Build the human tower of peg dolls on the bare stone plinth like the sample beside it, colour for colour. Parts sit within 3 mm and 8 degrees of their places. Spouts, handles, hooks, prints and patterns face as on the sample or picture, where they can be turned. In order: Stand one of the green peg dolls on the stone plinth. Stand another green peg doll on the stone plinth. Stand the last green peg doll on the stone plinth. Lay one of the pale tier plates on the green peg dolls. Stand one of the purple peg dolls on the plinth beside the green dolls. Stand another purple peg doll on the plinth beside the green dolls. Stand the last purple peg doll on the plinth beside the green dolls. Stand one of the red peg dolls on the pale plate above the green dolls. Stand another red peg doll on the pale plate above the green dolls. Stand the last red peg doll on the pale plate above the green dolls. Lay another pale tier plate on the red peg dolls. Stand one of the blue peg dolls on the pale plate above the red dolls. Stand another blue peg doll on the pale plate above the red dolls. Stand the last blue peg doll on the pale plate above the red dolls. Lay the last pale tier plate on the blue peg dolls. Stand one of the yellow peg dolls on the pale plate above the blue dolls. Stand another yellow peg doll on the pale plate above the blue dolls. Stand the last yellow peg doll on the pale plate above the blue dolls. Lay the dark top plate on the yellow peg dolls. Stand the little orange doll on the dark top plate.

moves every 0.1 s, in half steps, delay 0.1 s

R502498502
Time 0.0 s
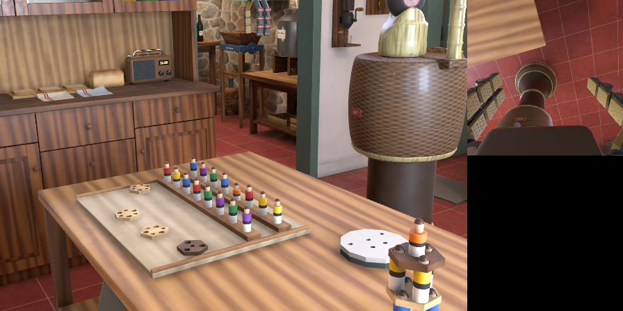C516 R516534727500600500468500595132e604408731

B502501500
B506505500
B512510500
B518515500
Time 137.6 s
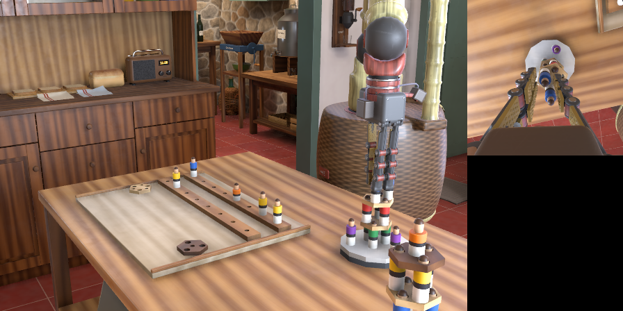C516 R570591516499600500469499595028e590465603

R481450528
R463468548500494500500
R444482568500488500500
R433494585500482500500
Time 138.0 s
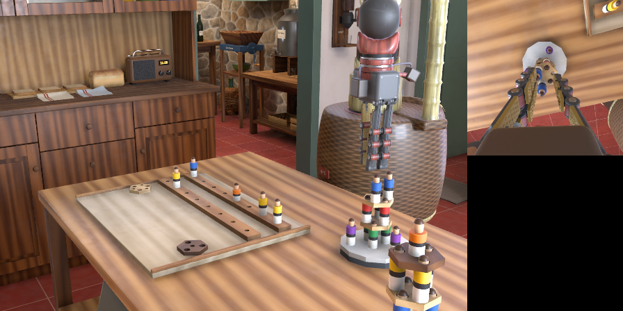C516 R566582521499600500467500594029e589459609

R427502592500480500500
R427508592500480502500
R427514592502478502500
R428516590502476502500
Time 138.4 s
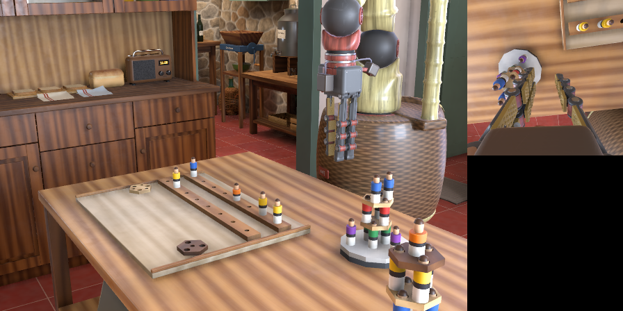C516 R551583539500600499454501589034e584454620

R426518590502476502500
R427518592500476502500
R427516592500474502500
R427516592500474502500
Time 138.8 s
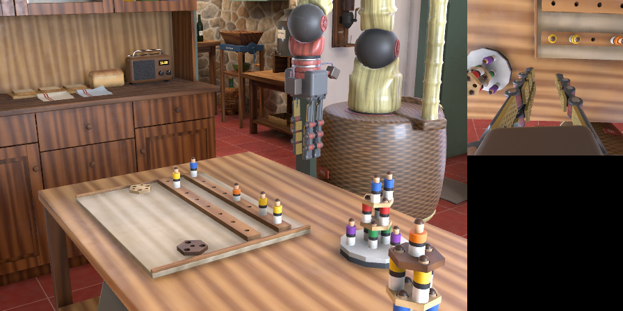C516 R536587557500600500440500580034e578452628

R427518592500474502500
R427518592502472502500
R426516590502472502500
R426516590502472502500
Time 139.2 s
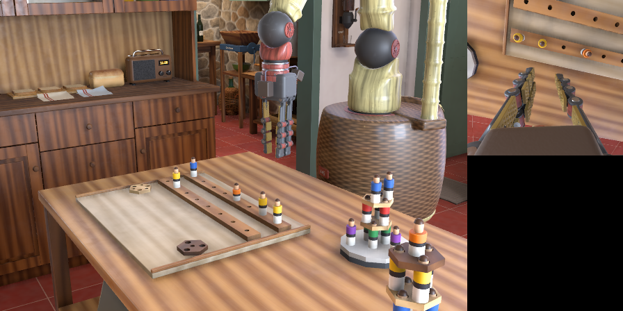C516 R520591575500600499426501567034e572452635

R427518592500474502500
R425518593500474502500
R425518593500474502500
R426518590502474502500
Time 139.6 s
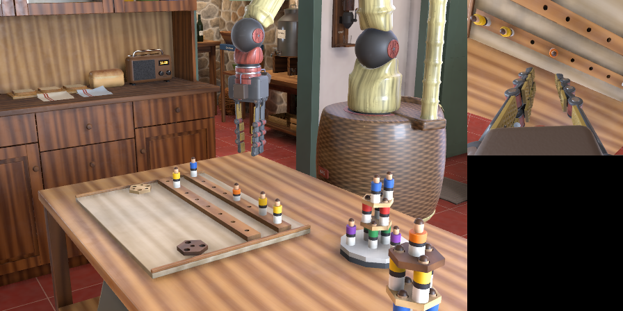C516 R505595594501600499414501551034e564453641

R426518590502476502500
R426518590501476504500
R425518593501476504500
R424518591502478502500
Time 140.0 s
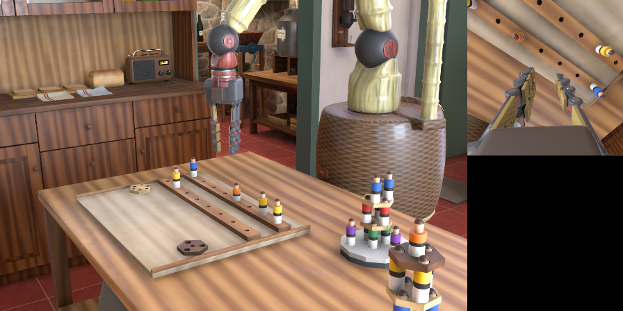C516 R490600612501600499406501535034e555456647

R424520591502480502500
R429522586502482502500
R440520575500486502500
R452516556500490502500
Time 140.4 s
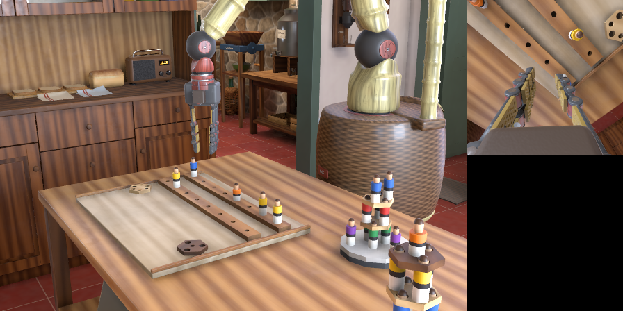C516 R474605630501600499402501521034e544461654

R469512537
R485508519
R495502507
hold
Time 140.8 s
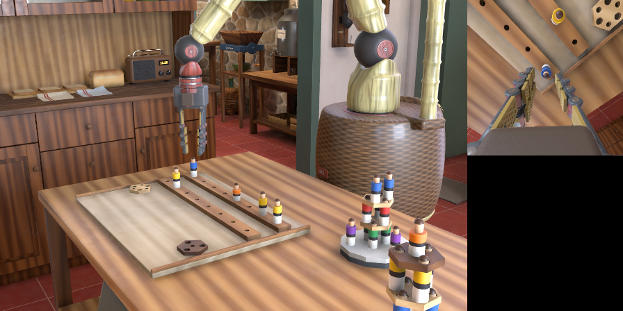C516 R467608639501600499401501517034e539465658

hold
hold
hold
R500504502
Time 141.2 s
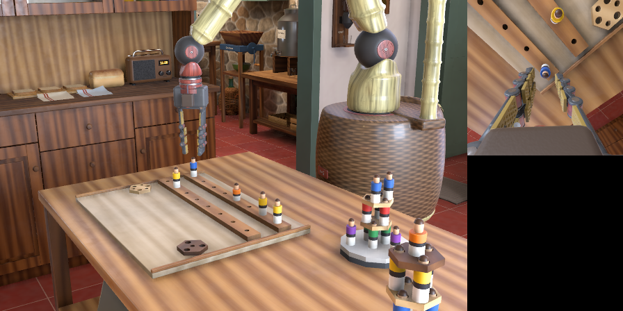C516 R467608639500600500401500517034e539465658

R500512502
R500526502
R500536502
R502538502
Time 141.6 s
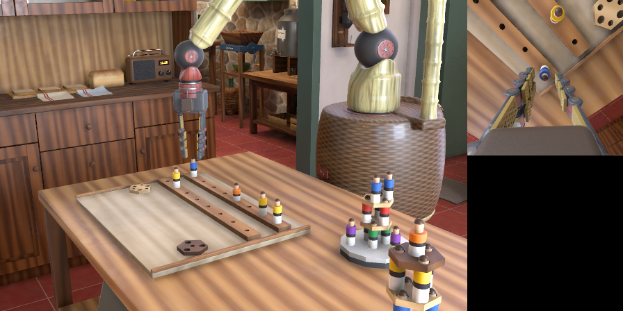C516 R466612639500600500401500517034e537467657

R502532502500500502466
R502522502
R502514502
R502506502
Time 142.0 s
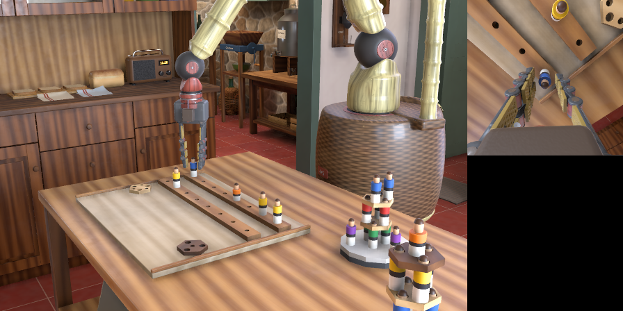C516 R467619639500600500401500517033e534471656

hold
hold
hold
hold
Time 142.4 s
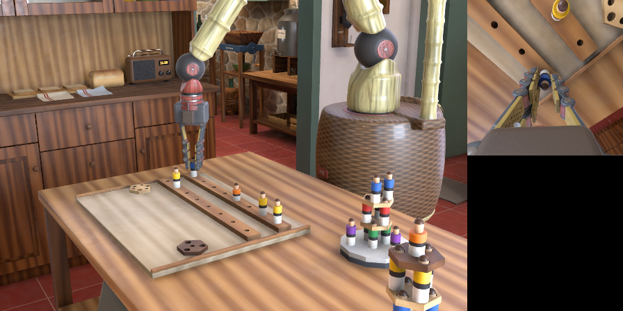C516 R467620639500600500401500517019e534471656

hold
R500486502
R502474500
R512462489
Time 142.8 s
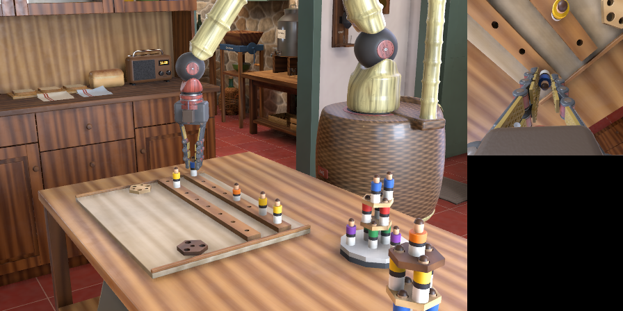C516 R466618639500600500401500517018e534471656

R527460474500498500500
R545456452500492500500
R560456435500486498500
R572458422500482498500
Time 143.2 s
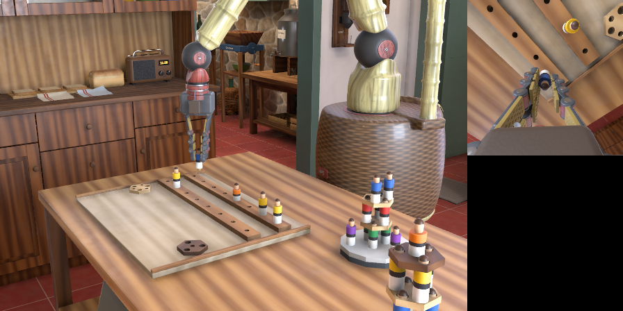C516 R473611632499600500401499513018e540465654

R576462420500480498500
R576466420500480498500
R576468420498478498500
R576468420498478498500
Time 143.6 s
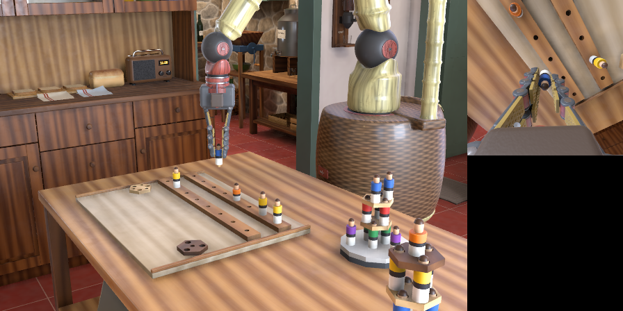C516 R488603615499600501400499499018e551459648

R575468418498476498500
R577468417500476498500
R577468417500474498500
R578468419498474498500
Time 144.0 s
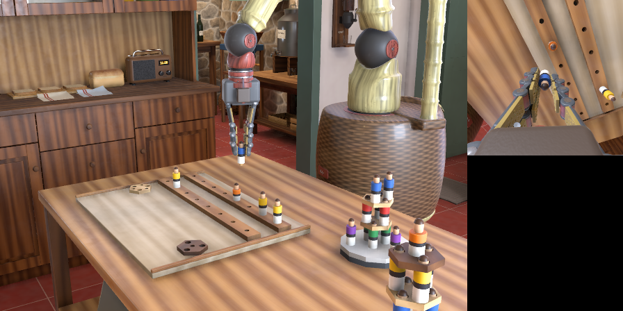C516 R504597598499600501401499483018e562454643

R575468418498474498500
R575466418498474498500
R575468418500474498500
R575468418498474498500
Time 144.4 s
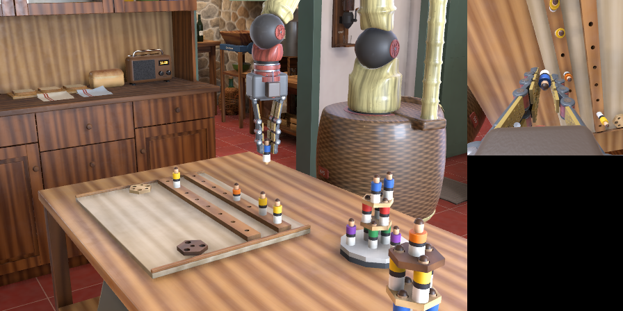C516 R519591581499600501406499465018e571451638

R575468418498474498500
R577468417498474498500
R577468417500474498500
R575468418500474498500
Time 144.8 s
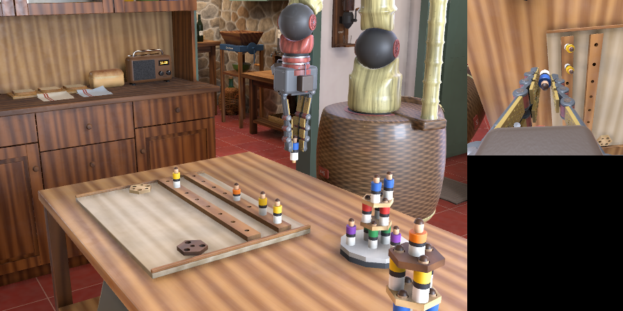C516 R535586564499600500414499448018e578450633

R575468418500476498500
R575466416498478498500
R577468417498478498500
R577470417498478498500
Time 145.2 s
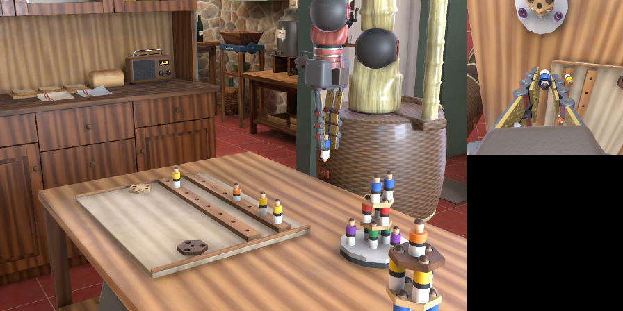C516 R550580546499600501424500435018e584451626

R576472420500480498500
R569476427500484498500
R557480440498488498500
R541488459498492498500
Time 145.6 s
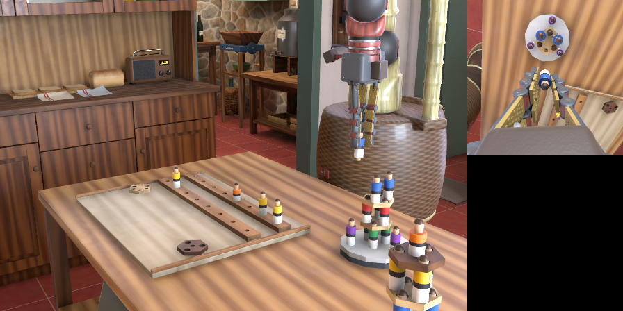C516 R565575530500600501433501426018e590453618

R526494476
R513498491
hold
hold
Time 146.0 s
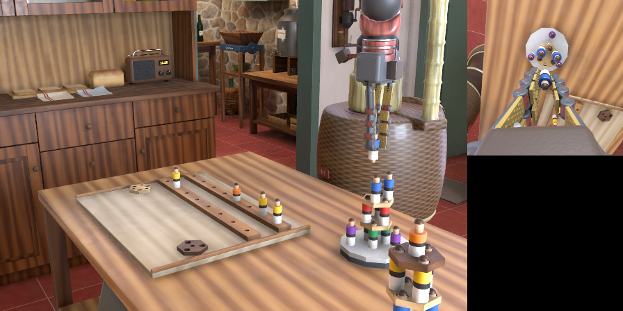C516 R570574525500600500435500424018e591455615

hold
R500506502
R500520502
R498544502
R498560502
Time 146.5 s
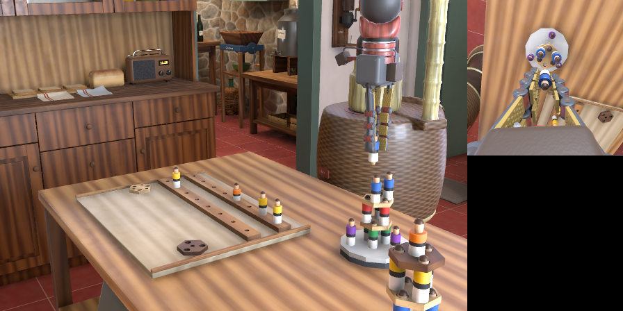C516 R569576525500600500435500424018e591455614

R499568504
R501560504
R503542504
R503524504
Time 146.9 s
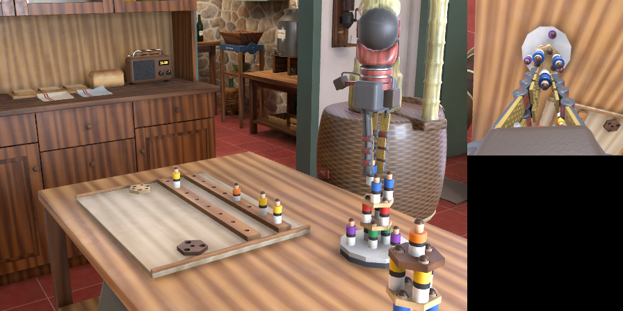C516 R569590525500600501435501424018e590461609

R501512504
R501508504
hold
R502500502
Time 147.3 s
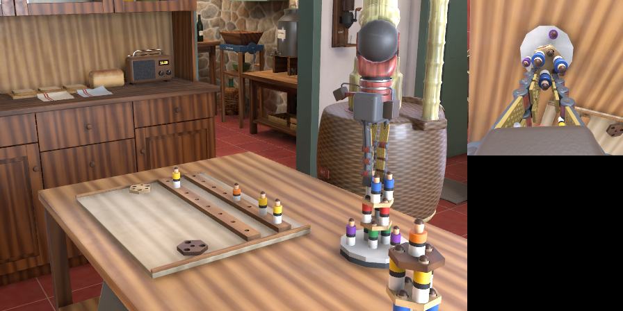C516 R569594525500600500435500424018e589462607

hold
hold
hold
R501496504500500500510
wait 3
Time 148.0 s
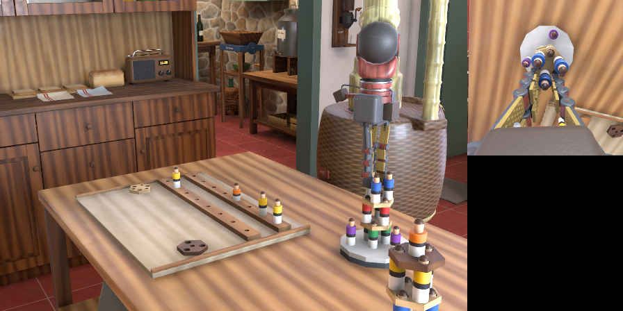C516 R569595525500600500435501424018e589463607

hold
hold
hold
hold
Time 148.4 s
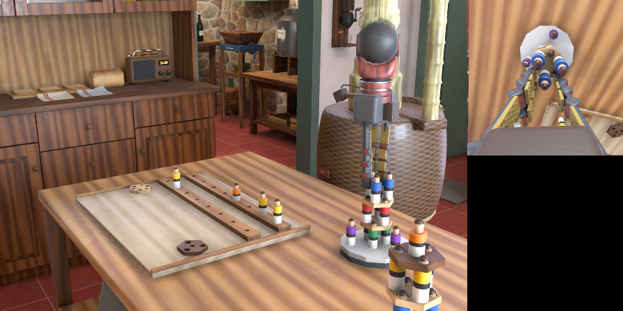C516 R569595525500600500435501424028e589463607

R501494504
R500484502
R500472502
R500454502
R499442504498500500540
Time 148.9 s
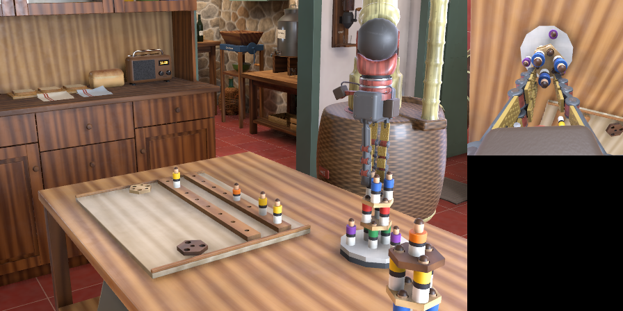C516 R569592525500600500435500424028e589462608

R485444515500502500540
R465458527500502500540
R438476545500506500540
R418488557500510500540
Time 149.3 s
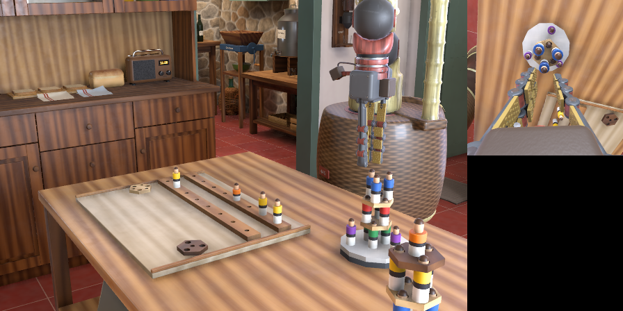C516 R566583527500600500434500424029e589457613

R407500566500514500539
R405506568500516500500
R405512568500516502500
R405514568502518502500
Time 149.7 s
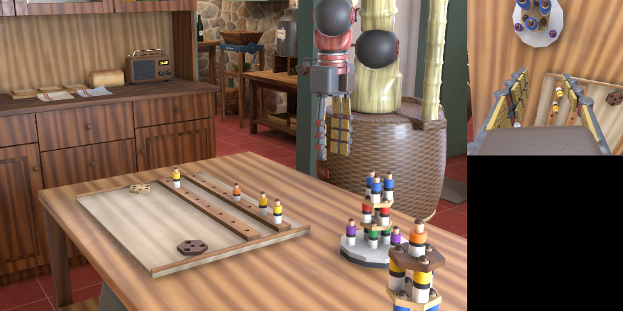C516 R547582539501600499428500431060e582455620

R405516568502518502500
R404516568500518502500
R404518568500518502500
R405518568500518502500
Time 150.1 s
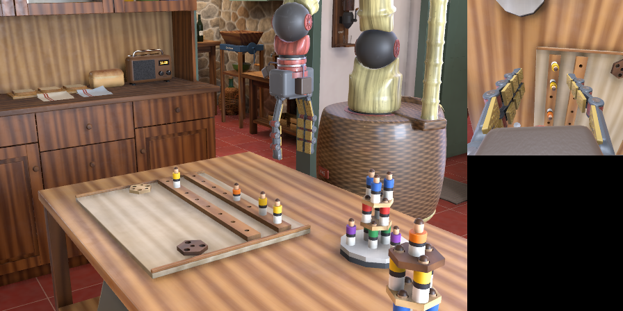C516 R527586553501600500420501440074e573455625

R405518568500520502500
R405516568500520502500
R404516568500520502500
R405518566500520502500
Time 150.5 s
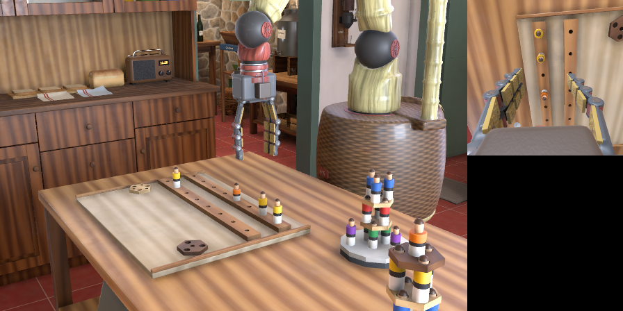C516 R507590566501600499412501452074e564457629

R405518566502520502500
R405516566502520502500
R404516568500520502500
R404516568500520502500
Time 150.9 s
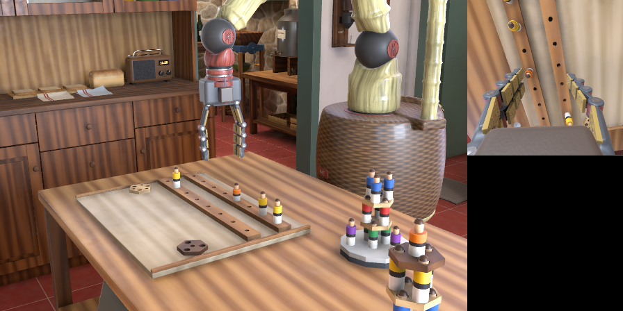C516 R487595580501600500406501465074e552462632

R404516568500518502500
R405518566500518502500
R405518566501518504500
R407520566501518504500
